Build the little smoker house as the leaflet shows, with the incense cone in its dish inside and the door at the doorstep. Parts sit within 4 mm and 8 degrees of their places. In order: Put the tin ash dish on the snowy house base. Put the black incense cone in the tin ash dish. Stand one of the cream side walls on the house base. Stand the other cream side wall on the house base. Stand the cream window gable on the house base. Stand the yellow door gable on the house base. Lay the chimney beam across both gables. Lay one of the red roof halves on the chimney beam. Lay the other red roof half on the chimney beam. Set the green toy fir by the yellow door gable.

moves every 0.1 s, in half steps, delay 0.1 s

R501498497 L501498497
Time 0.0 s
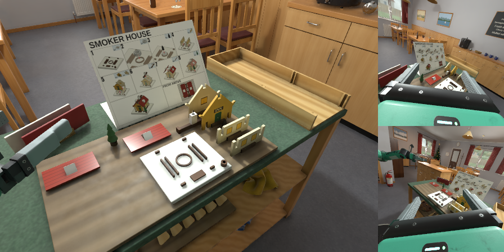C539 R590555324403507524519462590110e648623252 L444549316528506596596492472110e376571190

B500498504
B500492515
B500484530
B501476543
B502470555
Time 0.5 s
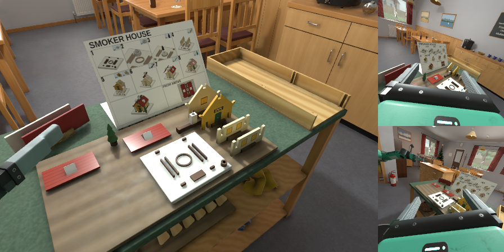C539 R586555330401507516512462592110e650623263 L441549310521506598598492480110e384570180

B502465565
B502462571
B503461573
B503460574
B502462571
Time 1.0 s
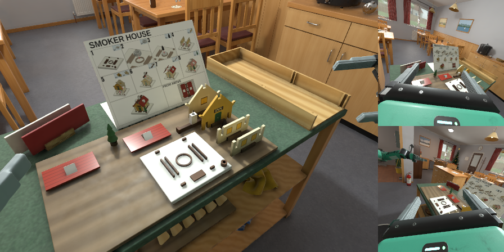C539 R573555346400507493491462592110e651623292 L437549293498506600600492503110e407570156

B502466564
B502471555
B501478541
B500486527
B500494512
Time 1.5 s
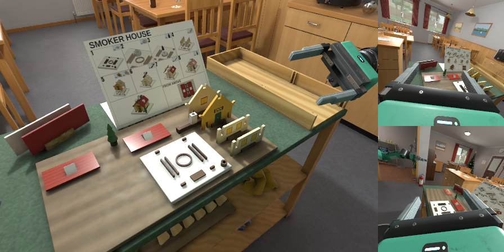C539 R559555358404506472472462588110e645623324 L436549279477506597597492523110e439571136

hold
hold
hold
hold
hold
